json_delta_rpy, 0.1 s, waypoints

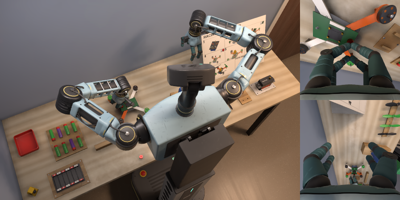R 424 -282 269, 0 0 -100, -100 1 0, 85, tips 19 -51 131, 19 50 131, -19 51 131, -19 -50 131. L 402 145 70, 15 7 -99, -39 92 1, 0, tips 19 8 129, 19 -5 129, -19 -7 130, -19 6 130. Base. Camera -325 367 1477, 42 -24 -88, -45 -89 3

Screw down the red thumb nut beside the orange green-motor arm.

{"right": {"position": {"x": -0.6, "y": 0.3, "z": 0.5}, "rotation": {"roll": -0.1, "pitch": 0.0, "yaw": 0.0}, "grip": 0.77, "thumb": {"thumb_x": 0.0, "thumb_y": 0.1, "thumb_z": 0.0}, "index": {"index_x": 0.0, "index_y": 0.8, "index_z": -0.1}, "middle": {"middle_x": 0.0, "middle_y": 0.8, "middle_z": -0.1}, "ring": {"ring_x": 0.0, "ring_y": -0.2, "ring_z": 0.0}}, "left": {"position": {"x": 0.7, "y": 0.2, "z": -2.2}, "rotation": {"roll": 0.1, "pitch": -0.3, "yaw": -0.2}, "thumb": {"thumb_x": -0.8, "thumb_y": -2.5, "thumb_z": -0.8}, "index": {"index_x": 0.0, "index_y": 4.9, "index_z": -2.2}, "middle": {"middle_x": 0.0, "middle_y": 6.5, "middle_z": -3.0}, "ring": {"ring_x": 0.0, "ring_y": -6.5, "ring_z": -3.0}}, "base": {"forward": -0.5, "left": 0.3, "turn_left": 0.0}}
